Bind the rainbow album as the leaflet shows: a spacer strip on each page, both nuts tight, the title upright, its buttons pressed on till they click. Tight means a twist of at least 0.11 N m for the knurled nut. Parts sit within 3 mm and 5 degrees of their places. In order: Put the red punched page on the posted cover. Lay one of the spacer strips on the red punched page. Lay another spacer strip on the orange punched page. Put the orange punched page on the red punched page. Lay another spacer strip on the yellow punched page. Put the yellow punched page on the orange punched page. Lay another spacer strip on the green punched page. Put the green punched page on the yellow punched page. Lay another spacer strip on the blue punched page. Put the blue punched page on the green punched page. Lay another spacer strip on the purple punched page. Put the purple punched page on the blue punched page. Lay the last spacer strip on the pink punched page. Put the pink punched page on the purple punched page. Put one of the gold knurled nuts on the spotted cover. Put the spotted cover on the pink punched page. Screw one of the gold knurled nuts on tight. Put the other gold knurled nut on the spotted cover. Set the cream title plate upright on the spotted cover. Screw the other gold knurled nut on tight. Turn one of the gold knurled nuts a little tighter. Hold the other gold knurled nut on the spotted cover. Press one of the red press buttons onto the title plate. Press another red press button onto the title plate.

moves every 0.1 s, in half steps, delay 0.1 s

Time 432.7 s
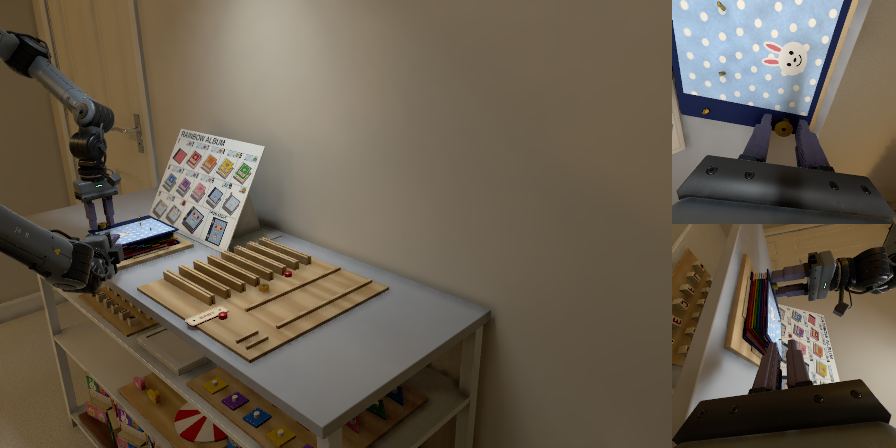C520 R365616552493507599495400507013e351551438 L340624592500600502439502421035e290515632

L500502500502440500500
L500500500502442500500
L500500498500442500500
L500500500500440500500
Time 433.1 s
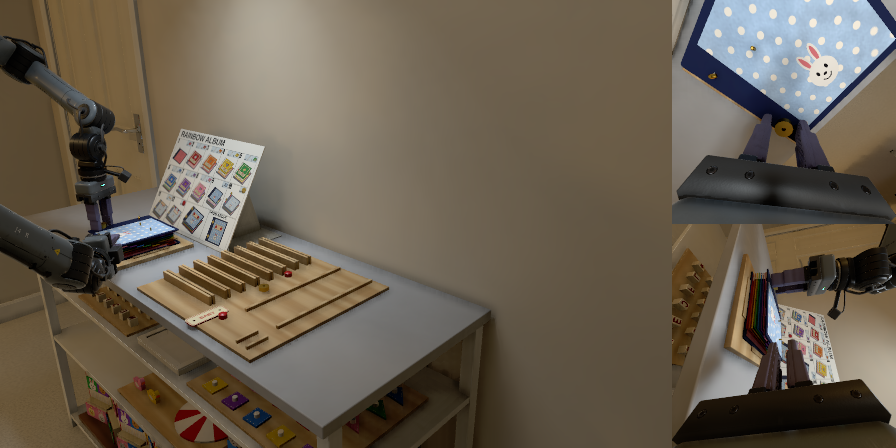C520 R365616552493507599495400507013e351551438 L341624592499600502481502402035e287519631

L500500500500440500500
L500500500500440500500
L500500500500442500500
L500500500500442500500
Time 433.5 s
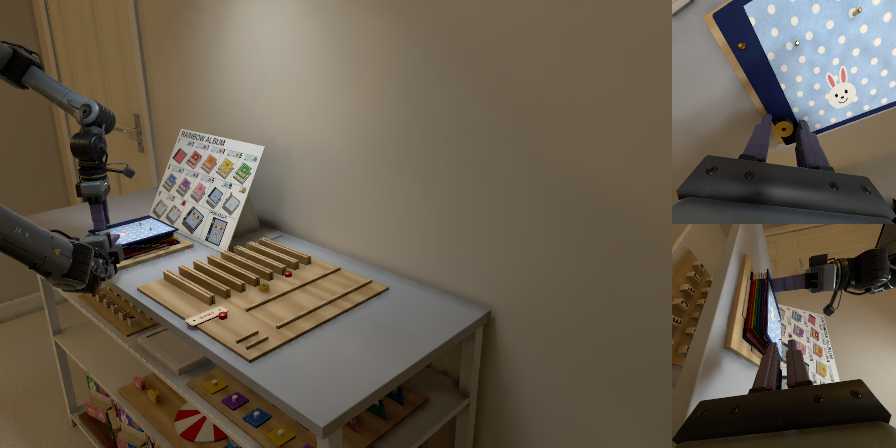C520 R365616552493507599495400507013e351551438 L341624593498600502527502404035e284523629

L500500500500440500500
L500500500500440500500
L500500500500440500500
L500500500500440500500
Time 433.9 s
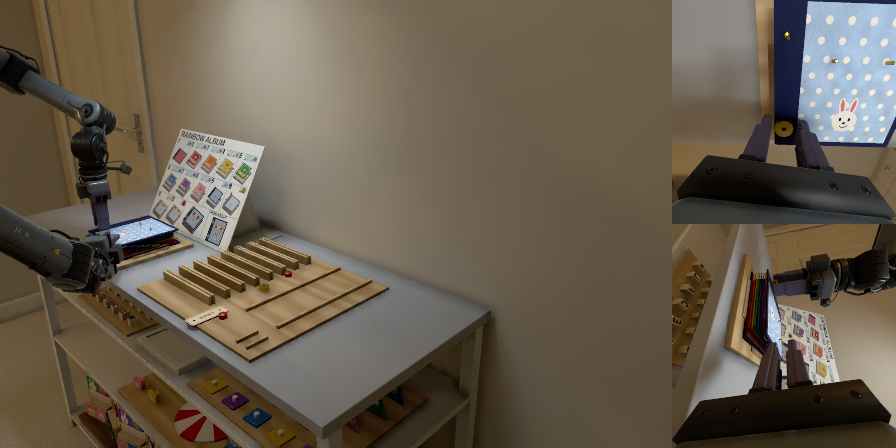C520 R365616552493507599495400507013e351551438 L341624593498600500567502426035e282526628

L500500500500442500500
L500500500500442500500
L500500500500440500500
L500500500500452500500
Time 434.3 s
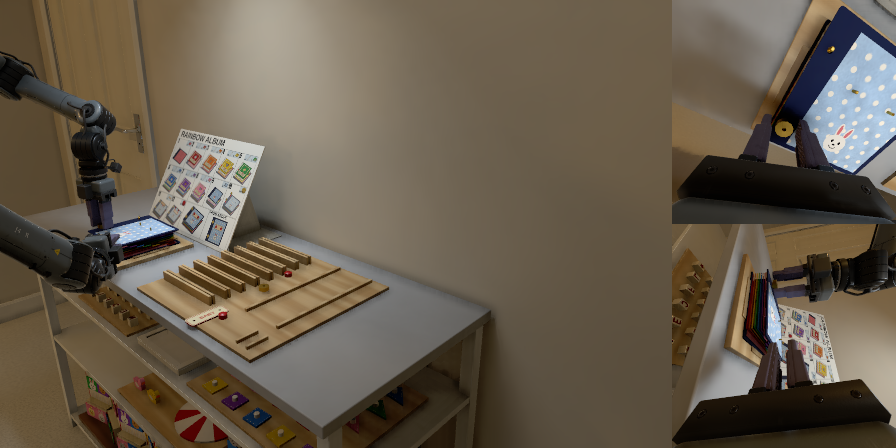C520 R365616552493507599495400507013e351551438 L341624594498600499593502464035e279529626

L500500500500478500500
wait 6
L500500500500500500497
hold
hold
hold
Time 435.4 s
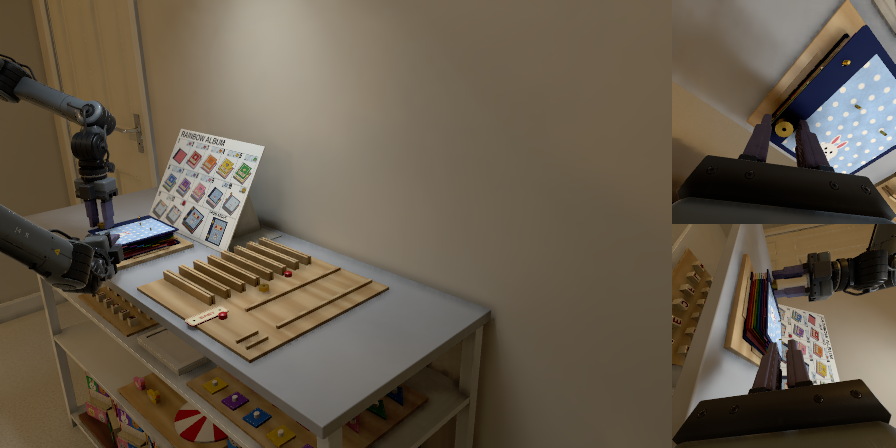C520 R365616552493507599495400507013e351551438 L341624594498600499596502473035e278530625

hold
L500500500500500500497
hold
L500500500500500500497
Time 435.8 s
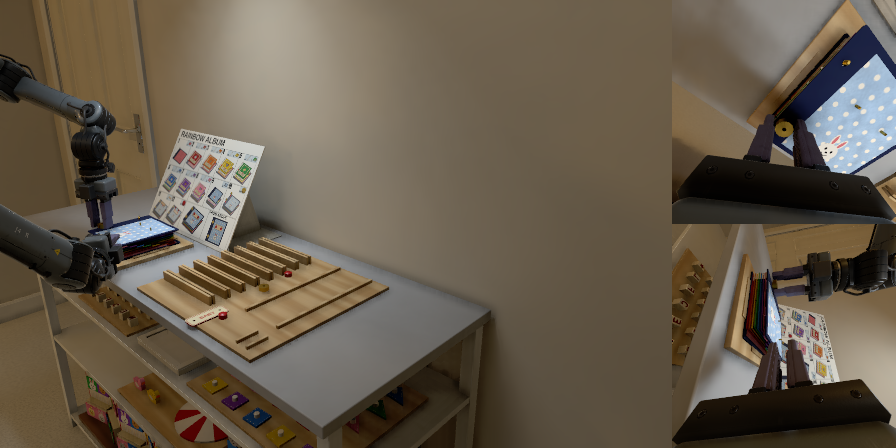C520 R365616552493507599495400507013e351551438 L341624594498600499596502473029e278530625

hold
L500500500500500500497
hold
L500500500500500500497
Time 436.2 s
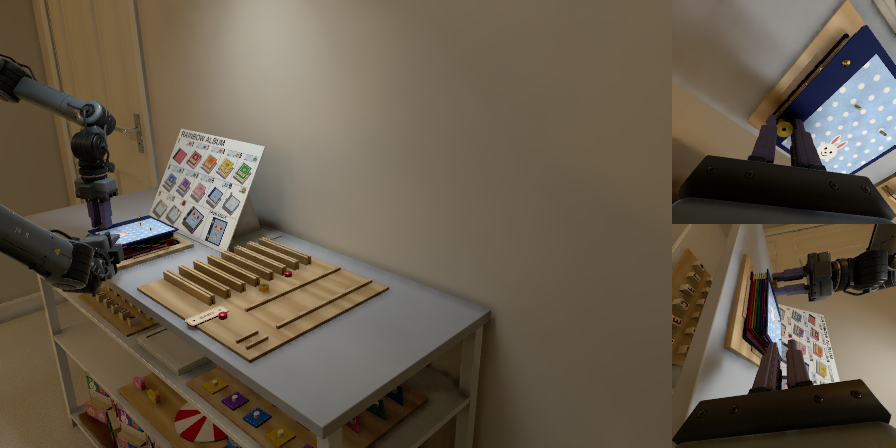C520 R365616552493507599495400507013e351551438 L341624594498600499596502473023e278530625

hold
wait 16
L500500500500514502500
L500500500500546500500
L500500500500570500500
